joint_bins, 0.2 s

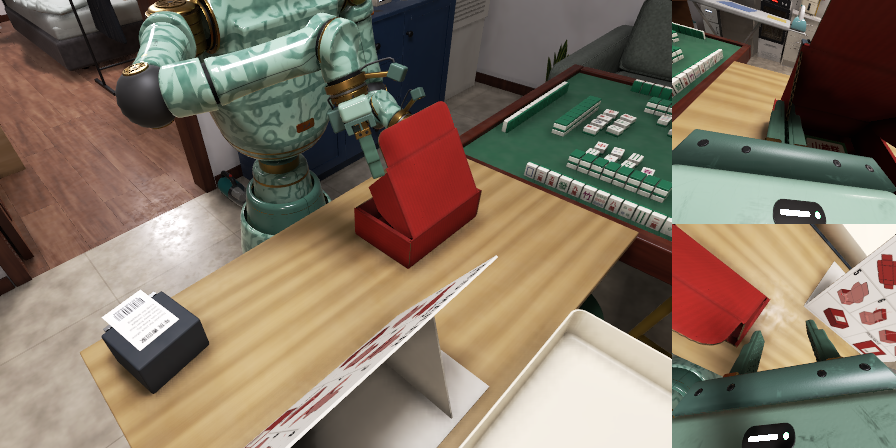R joints 97 40 -81 108 101 -104 48, 556 -162 1024, 43 3 -90, 71 -63 31, 59. L joints 14 12 -39 117 -23 -67 69, 530 101 908, 97 0 -24, 1 -100 2, 2. Torso joints 298. Base. Camera 995 -633 1442, -58 49 -65, 68 73 -5

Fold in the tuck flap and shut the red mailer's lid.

135 113 128 106 152 117 101 137 128 128 128 128 128 128 128 0 128 128 128 128
